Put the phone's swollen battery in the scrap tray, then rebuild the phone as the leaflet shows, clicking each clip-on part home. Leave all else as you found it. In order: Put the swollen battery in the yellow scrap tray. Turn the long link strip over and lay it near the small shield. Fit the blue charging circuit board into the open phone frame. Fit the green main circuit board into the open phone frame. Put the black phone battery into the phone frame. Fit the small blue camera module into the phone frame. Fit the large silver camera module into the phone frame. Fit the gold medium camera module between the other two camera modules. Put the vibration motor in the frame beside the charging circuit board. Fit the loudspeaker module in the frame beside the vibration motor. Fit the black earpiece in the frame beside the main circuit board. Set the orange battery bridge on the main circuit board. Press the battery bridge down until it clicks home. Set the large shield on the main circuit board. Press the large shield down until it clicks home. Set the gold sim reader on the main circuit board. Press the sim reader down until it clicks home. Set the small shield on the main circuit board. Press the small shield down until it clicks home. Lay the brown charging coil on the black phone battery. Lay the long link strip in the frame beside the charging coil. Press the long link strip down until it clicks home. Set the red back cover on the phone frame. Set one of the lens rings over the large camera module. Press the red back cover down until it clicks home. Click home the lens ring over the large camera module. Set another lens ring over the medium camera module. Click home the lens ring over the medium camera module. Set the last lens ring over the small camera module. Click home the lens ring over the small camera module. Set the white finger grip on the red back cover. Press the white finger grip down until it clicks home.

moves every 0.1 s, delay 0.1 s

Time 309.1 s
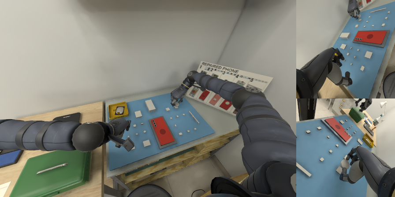C542 R551629376499600499413499450016t517525606i517569608m506544567r490541560l478541554e597563319 L473609306500600500472500404028t516483607i516423607m506457574r490460566l479461560e384558277

R473497455500526500500
R471498452499528500500
R470500451499528501500e527491472
R470501451499527502500e521490477
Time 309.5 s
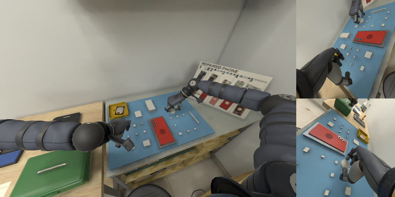C542 R539627356500600499401500488016t517525606i517569608m506544567r490541560l478541554e613561306 L473609306500600500472500404028t516483607i516423607m506457574r490460566l479461560e384558278

R472502454499525502500
R475502459499523501500
R478503464499521501500t501502500i500495498r500501499l500500499
R482504471499517501500e502511496
